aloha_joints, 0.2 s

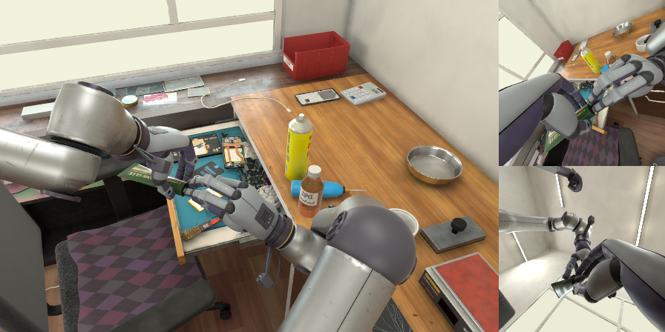R joints 0 51 98 90 108 -164, 409 22 345, 1 100 0, -28 0 96, 17, tips 16 36 136, 24 68 137, 5 72 138, -11 28 73. L joints -46 9 127 -60 47 83, 407 62 353, 0 2 -100, -100 -1 0, 26, tips 17 -31 136, 24 -72 138, 5 -74 138, -11 -28 70. Camera 52 -275 825, 66 34 -67, 45 -89 -1
[-0.797, 0.149, 2.216, -1.045, 0.826, 1.440, 0.25, 0.017, -0.031, 0.136, 0.024, -0.072, 0.138, 0.005, -0.074, 0.138, -0.011, -0.028, 0.070, 0.003, 0.890, 1.704, 1.569, 1.892, -2.855, 0.16, 0.016, 0.036, 0.136, 0.024, 0.068, 0.137, 0.005, 0.072, 0.138, -0.011, 0.028, 0.073]

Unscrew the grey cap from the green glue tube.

[-0.798, 0.148, 2.216, -1.044, 0.826, 1.437, 0.11, 0.017, -0.059, 0.126, 0.023, -0.054, 0.132, 0.005, -0.057, 0.131, -0.011, -0.028, 0.070, 0.011, 0.888, 1.747, 1.607, 1.881, -2.792, 0.26, 0.016, 0.031, 0.137, 0.025, 0.074, 0.137, 0.005, 0.073, 0.138, -0.011, 0.029, 0.084]
